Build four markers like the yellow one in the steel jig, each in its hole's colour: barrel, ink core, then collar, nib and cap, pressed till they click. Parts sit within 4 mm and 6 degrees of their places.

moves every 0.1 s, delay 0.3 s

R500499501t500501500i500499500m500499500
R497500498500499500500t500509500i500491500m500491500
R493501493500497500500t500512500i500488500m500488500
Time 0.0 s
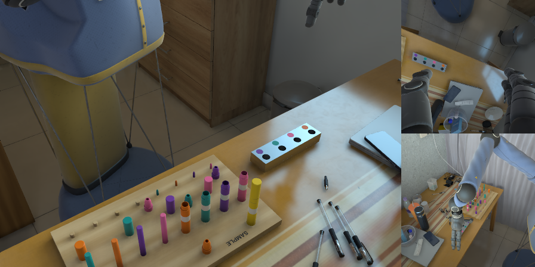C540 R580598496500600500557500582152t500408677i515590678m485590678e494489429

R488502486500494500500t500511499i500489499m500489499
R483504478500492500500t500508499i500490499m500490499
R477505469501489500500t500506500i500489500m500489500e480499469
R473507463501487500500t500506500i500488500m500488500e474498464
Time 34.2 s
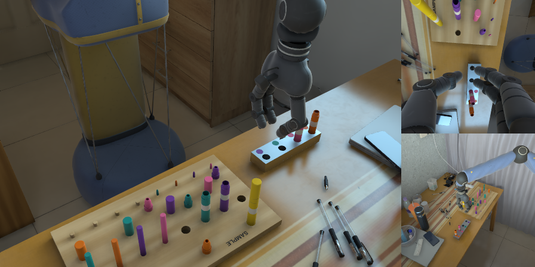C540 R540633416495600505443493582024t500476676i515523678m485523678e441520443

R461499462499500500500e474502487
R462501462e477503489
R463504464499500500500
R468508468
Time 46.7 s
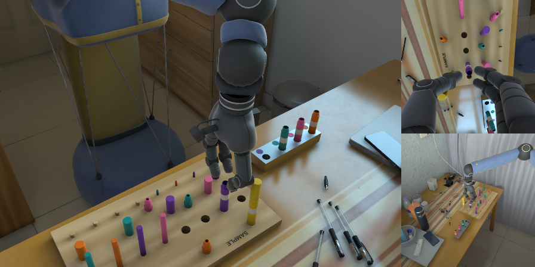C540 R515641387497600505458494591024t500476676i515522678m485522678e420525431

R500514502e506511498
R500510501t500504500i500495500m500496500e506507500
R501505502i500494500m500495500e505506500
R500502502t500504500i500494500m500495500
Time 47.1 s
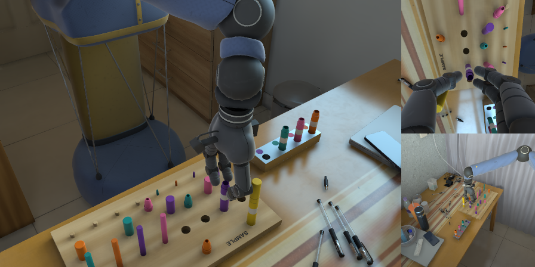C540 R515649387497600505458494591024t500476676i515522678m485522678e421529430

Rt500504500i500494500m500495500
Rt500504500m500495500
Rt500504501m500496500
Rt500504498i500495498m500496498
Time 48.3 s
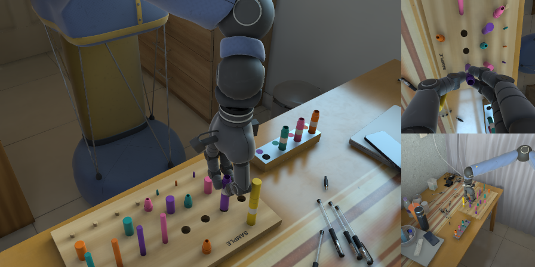C540 R515646387497600505458494591003t500486675i515509676m485514677e421528430

R523487539499495495500
R526495543499494494500
R527497545499493494500e500499500
R527500545499494494500t500515494i500491496m500485494e503500501
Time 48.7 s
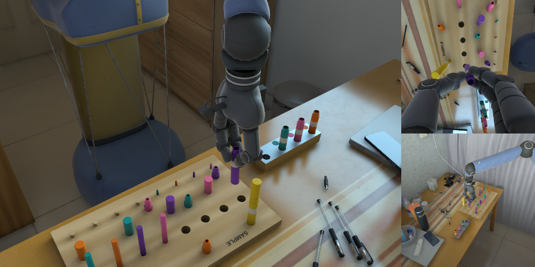C540 R521635397502600503454498589004t500485675i515510677m485514678e418521432

R526503544499495494500t500513494m500486494
R522510538499496495500t500514493
R517515529500497497500t500516492i500489495m500484493
R511517518t500515493i500490496m500485493
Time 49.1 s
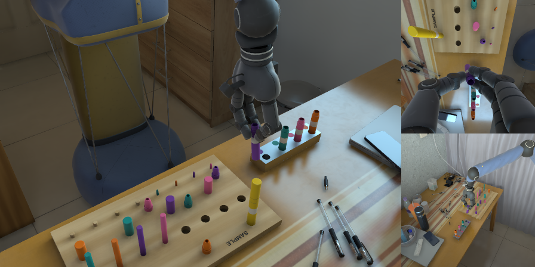C540 R532635416510600501446504584004t500485675i515510677m485514678e418519432

R505515508t500512495i500493497m500487494
R501509503500500499500
R500504502
hold
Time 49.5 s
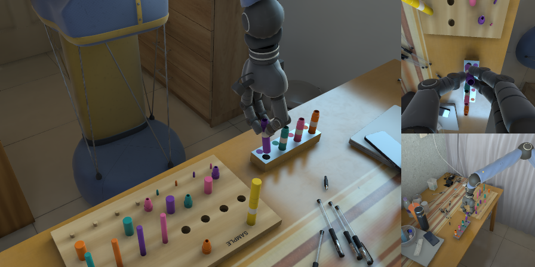C540 R539641426513599501443506582004t500486675i515510677m485514677e421523432

R500500502
hold
hold
hold
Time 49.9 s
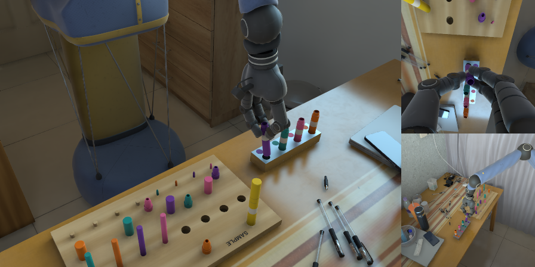C540 R539643426514599501443507582004t500485675i515510677m485514677e421525431

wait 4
R500504500501499499500
R500508500502499499500
R500507500502500501500
R501502501501500503500
R502500502500500501500
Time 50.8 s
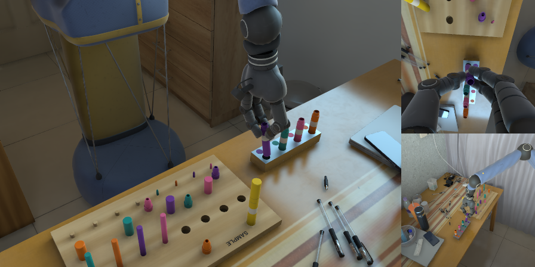C540 R539644426514599502443507582004t500485675i515510677m485514677e421526431

R501500502499500497500
R498502501499500495500
R497503501
R503503501501500503500
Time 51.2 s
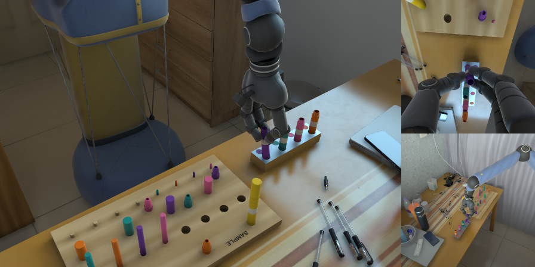C540 R539647426513599504443504582004t500485675i515510677m485514677e422527431

R508502500502500510500
R508501501501500509500t500514493m500485494
Rt500515493i500492497
Rt500516492i500491496m500484493
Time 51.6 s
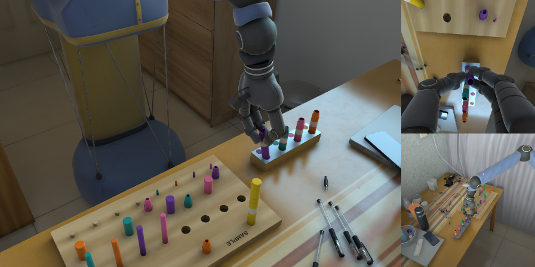C540 R539648426515599504443506582004t500485675i515510677m485514677e421529430

Rt500517492i500490496m500483492
R501499502500500501500
R504502501500500505500
R506505501501500508500
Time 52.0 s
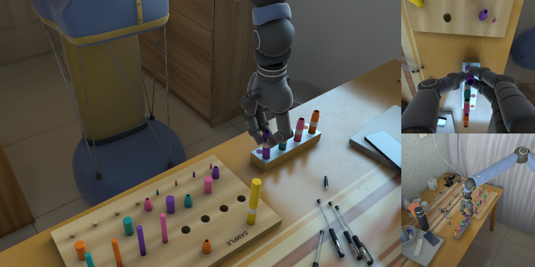C540 R540649426507600505443500582004t500485675i515510677m485514677e428528433

R506506501501500507500t500518492i500489496m500482492
R503506501500500504500t500514494i500492497m500486494
R500503501500500502500t500505498i500497499m500495498
R499501500t500499500i500501500m500501500
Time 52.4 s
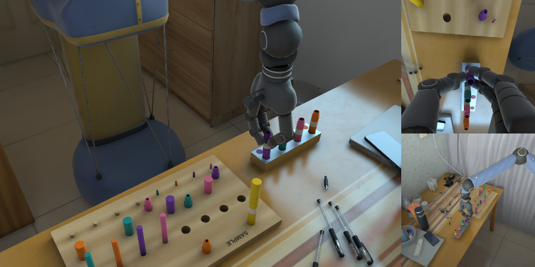C540 R541650426501600506442496582004t500486675i515510677m485514677e435529436

Rt500498500i500502500m500502500e505502502
Rt500497500i500503500m500503500
Rt500496500i500504500m500504500
Rt500493500i500511500m500506500
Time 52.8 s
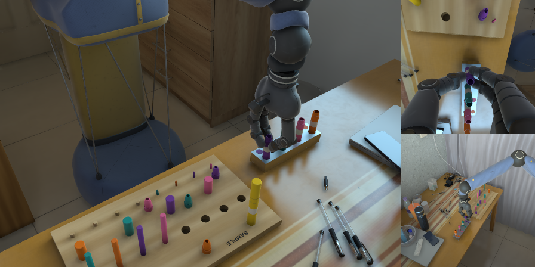C540 R542652425497600507443493582006t500484675i515510677m485515678e440530438

Rt500495501i500510501
Ri500507501
hold
hold
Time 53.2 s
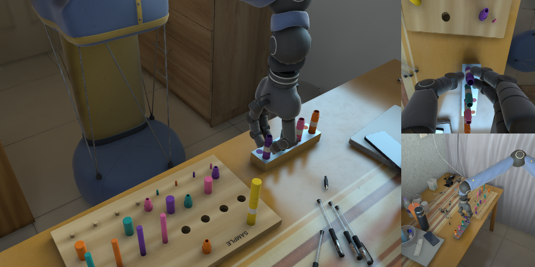C540 R542652425497600507443493582016t500479676i515516677m485519678e440530439

R500495502
R500490502
R500481501
R499474500t500504500i500496500m500497500
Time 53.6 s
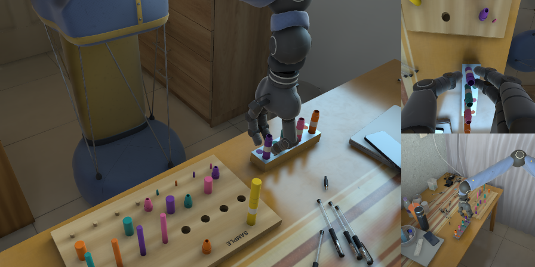C540 R542652425497600507443493582024t500476676i515522678m485522678e440530439

R492471494t500504499i500497499m500498500
R484472486t500514495i500489497m500489497
R474478476t500503499i500498499m500498499e481487495
R467484470t500510496i500492497m500492497e477489493
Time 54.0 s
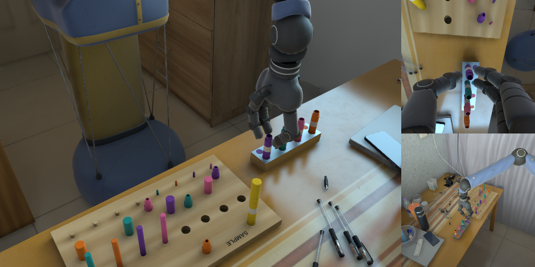C540 R542645425498600507443493582022t500477676i515522678m485522678e439526439

R463489467500500501500t500494503i500504502m500503502
R462491466i500504502
R462492465
R461494465499500501500
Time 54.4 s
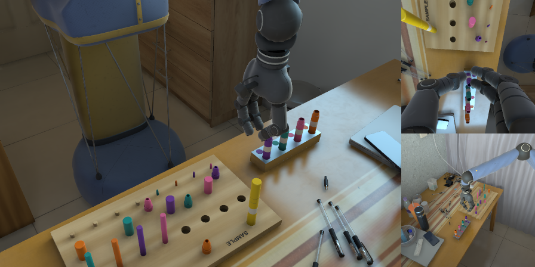C540 R532636416498600507443493582007t500486674i515515676m485516676e429519437

R461495465499500502500
R462495466e483498495
R462496465e484498495
R462496465499500502500
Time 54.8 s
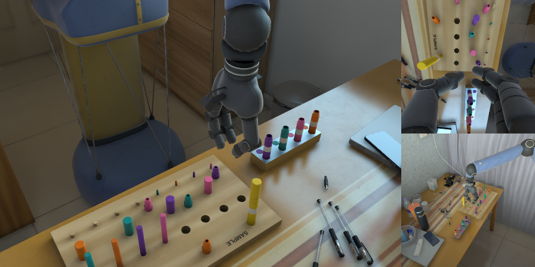C540 R515633400497600506443493582015t500480676i515518678m485518678e417517433

R461498465
R462499466
R461499465
R461499465500500501500
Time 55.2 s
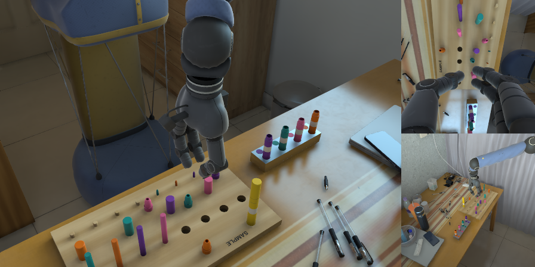C540 R498632384495600506443492582016t500480677i515518678m485518678e407515431

R461501466
R464504468499500502500e495508496
R468508471e497509496
R474510476
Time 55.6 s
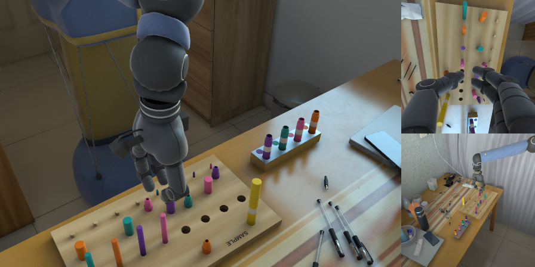C540 R481632368494600506443492582016t500480677i515518678m485518678e399516428

R483512485
R491512493e499518493
R497507499e499518493
R499503501e500514495
